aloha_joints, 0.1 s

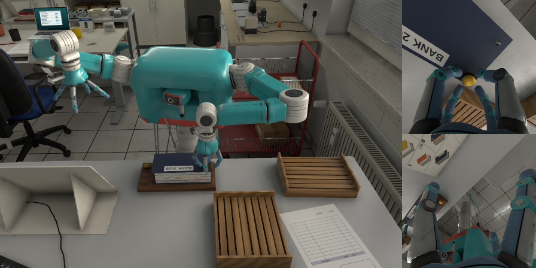R joints 101 84 -57 115 -58 108 51, 357 -302 1063, -1 2 -100, -98 -19 1, 126, tips 0 -72 124, 96 0 109, 0 72 124, -96 0 109. L joints 87 57 -73 120 -87 86 -98, 397 171 850, 0 0 -100, -100 -3 0, 37, tips 0 25 123, 25 0 123, 0 -26 123, -25 0 123. Torso joints 323. Base. Camera 1230 325 1583, -80 -17 -57, -19 98 -2
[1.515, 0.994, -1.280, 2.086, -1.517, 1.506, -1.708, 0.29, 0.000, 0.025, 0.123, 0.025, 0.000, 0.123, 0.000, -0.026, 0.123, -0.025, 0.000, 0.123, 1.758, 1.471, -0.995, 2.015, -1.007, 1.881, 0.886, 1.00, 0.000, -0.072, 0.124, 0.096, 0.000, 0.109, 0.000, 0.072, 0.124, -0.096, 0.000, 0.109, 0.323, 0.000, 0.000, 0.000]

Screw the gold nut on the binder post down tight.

[1.510, 0.997, -1.277, 2.088, -1.518, 1.507, -1.788, 0.23, 0.000, 0.021, 0.123, 0.021, 0.000, 0.123, 0.000, -0.021, 0.123, -0.022, 0.000, 0.123, 1.758, 1.471, -0.995, 2.015, -1.007, 1.881, 0.887, 1.00, 0.000, -0.072, 0.124, 0.096, 0.000, 0.108, 0.000, 0.072, 0.124, -0.095, 0.000, 0.109, 0.323, 0.000, 0.000, 0.000]
